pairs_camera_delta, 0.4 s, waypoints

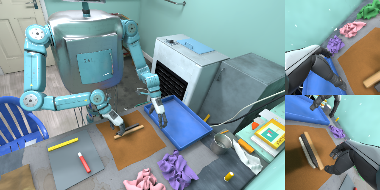R -142 193 895, -9 76 64, 85 40 -35, 36, tips 15 22 124, 21 72 125, 4 72 125. L 77 139 921, -9 77 64, -53 -58 62, 96, tips 15 12 123, 21 -106 124, 4 -106 125. Base. Camera 814, 9 -77 -64

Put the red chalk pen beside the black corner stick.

R: position x=-47 y=+29 z=-46 rotation rx=+2.4 ry=-19.0 rz=-15.7 grip=+1 thumb thumb_x=+0 thumb_y=+0 thumb_z=+0 index index_x=+0 index_y=+0 index_z=+0 middle middle_x=+0 middle_y=+0 middle_z=+0 | L: position x=+0 y=+0 z=+0 | base forward=+0 left=+0 turn_left=+0.0
